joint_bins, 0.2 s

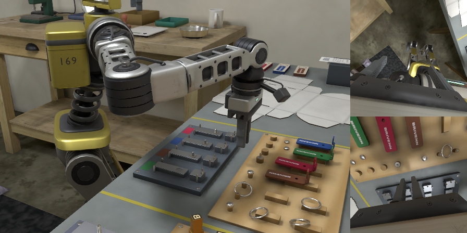R joints 102 96 -96 118 -88 96 -116, 311 -433 61, -1 0 -100, -68 -74 0, 16. L joints 14 130 43 127 -22 100 -124, 180 214 303, 0 0 -100, 0 -100 0, 110. Torso joints 422. Base. Camera -52 -1162 457, 24 89 -39, 96 -26 0

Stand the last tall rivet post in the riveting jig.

123 107 128 101 128 122 121 36 128 128 128 128 128 128 128 255 128 128 128 128
